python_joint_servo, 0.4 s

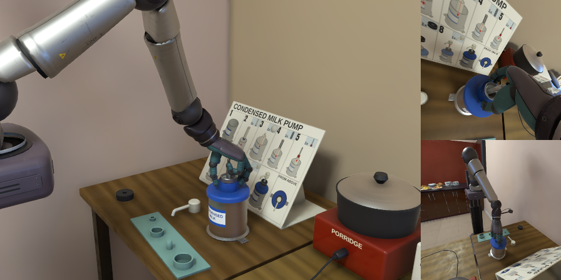R joints 15 59 26 98 68 -33 -60, 617 5 153, 0 0 -100, 92 -39 -1, 50, tips 16 14 124, 24 78 126, 6 78 125, -10 40 66, -22 39 59. Torso joints 855. Base. Camera -54 -857 644, 55 77 -33, 81 -58 0
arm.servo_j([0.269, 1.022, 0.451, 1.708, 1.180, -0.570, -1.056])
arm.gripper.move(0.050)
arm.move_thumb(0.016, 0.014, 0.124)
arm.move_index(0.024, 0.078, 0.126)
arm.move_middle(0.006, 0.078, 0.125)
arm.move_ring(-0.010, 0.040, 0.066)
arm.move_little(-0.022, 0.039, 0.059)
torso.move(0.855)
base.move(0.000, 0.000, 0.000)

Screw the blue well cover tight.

arm.servo_j([0.125, 1.149, 0.513, 1.414, 1.768, -1.120, -0.804])
arm.gripper.move(0.032)
arm.move_thumb(0.017, 0.037, 0.120)
arm.move_index(0.023, 0.067, 0.124)
arm.move_middle(0.006, 0.067, 0.123)
arm.move_ring(-0.010, 0.040, 0.060)
arm.move_little(-0.020, 0.039, 0.055)
